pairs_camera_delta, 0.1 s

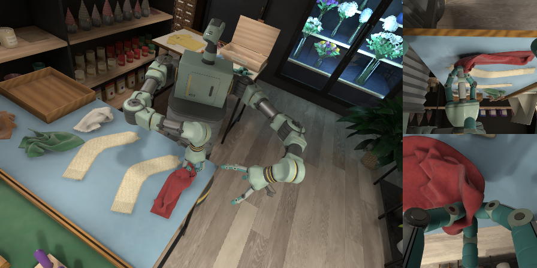R -37 157 1025, -12 69 71, 89 -25 39, 7, tips 0 -12 145, 10 6 144, -9 6 144. L 136 195 907, -70 30 64, -10 86 -51, 142, tips 0 82 147, 71 -41 146, -71 -41 147. Base. Camera 857, 21 -72 -66

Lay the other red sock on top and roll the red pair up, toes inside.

R: position x=+14 y=-10 z=+5 rotation rx=+2.8 ry=+3.8 rz=-4.0 grip=-7 thumb thumb_x=+0 thumb_y=+7 thumb_z=-3 index index_x=-9 index_y=-5 index_z=-5 middle middle_x=+9 middle_y=-6 middle_z=-5 | L: position x=+0 y=+0 z=+0
